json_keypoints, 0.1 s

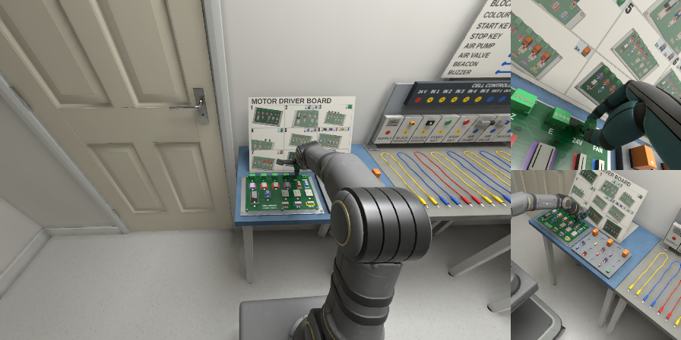R 559 -37 46, 8 5 -100, 94 -33 6, 3, tips 7 28 104, 14 50 106, 5 38 53. Base. Camera 23 154 549, 74 -5 -67, -6 -100 0
{"arm": {"points": [549.0, -42.4, 165.9, 547.7, -32.9, 45.8, 569.4, -40.4, 47.1], "thumb": [7.2, 28.5, 103.8], "index": [13.5, 50.1, 105.5], "middle": [5.4, 38.1, 52.8]}, "base": [0.0, 0.0, 0.000]}

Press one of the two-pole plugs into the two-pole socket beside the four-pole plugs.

{"arm": {"points": [547.3, -45.1, 164.9, 549.1, -33.6, 45.1, 567.9, -40.2, 46.4], "thumb": [10.0, 39.3, 100.8], "index": [14.9, 39.7, 102.2], "middle": [5.3, 37.6, 53.5]}, "base": [0.1, 0.1, 0.000]}
